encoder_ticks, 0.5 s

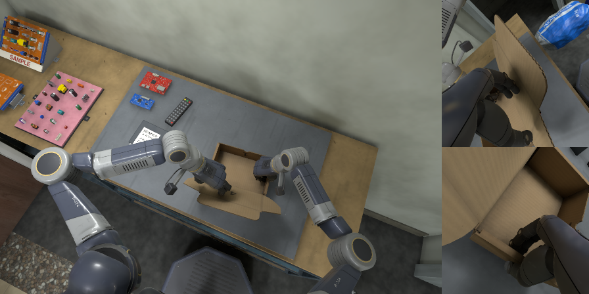R joints 18 69 -84 59 86 -73 -57, 537 -59 900, 2 -29 -96, -8 95 -29, 4, tips 15 34 124, 23 53 123, 5 53 123, -11 44 56, -22 42 51. L joints 52 91 -89 106 111 -65 -41, 399 113 1054, 1 9 -100, 0 100 9, 63, tips 15 -8 124, 23 -85 125, 6 -85 126, -10 -40 66, -21 -39 60. Torso joints 641. Base. Camera 196 -1 1949, 35 14 -93, 37 -93 0
2257,2835,1097,2724,3022,1217,1399,4,15,34,124,23,53,123,5,53,123,-11,44,56,-22,42,51,2644,3088,1037,3252,3317,1305,1578,63,15,-8,124,23,-85,125,6,-85,126,-10,-40,66,-21,-39,60,641,0,0,2048

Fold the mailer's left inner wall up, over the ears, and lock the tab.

2256,2833,1095,2720,3020,1218,1399,0,18,67,108,21,41,118,5,42,116,-10,43,55,-21,42,51,2686,3040,943,3351,3222,1387,1617,63,15,-8,124,24,-87,125,6,-86,126,-10,-40,66,-21,-39,60,641,0,0,2048
